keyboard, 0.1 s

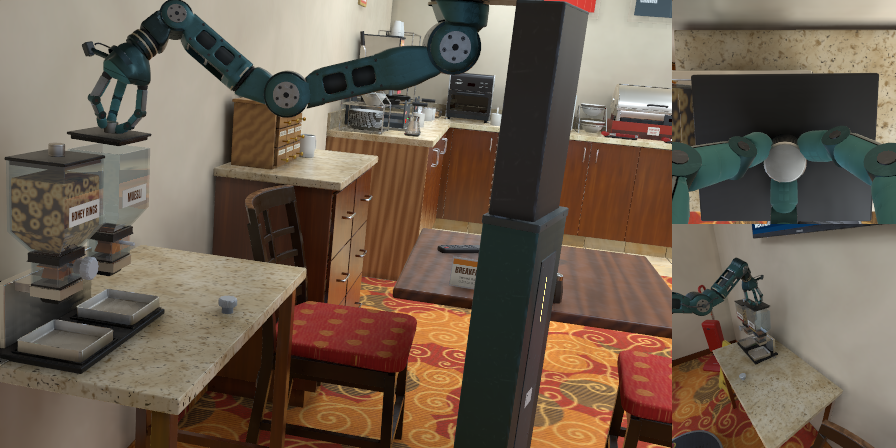R -436 170 1490, -28 96 6, 65 15 74, 21, tips 0 -18 151, 17 10 151, -17 10 151. Base. Camera 585, 2 22 97, 100 -8 0

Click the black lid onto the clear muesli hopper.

> f5 s1 l1
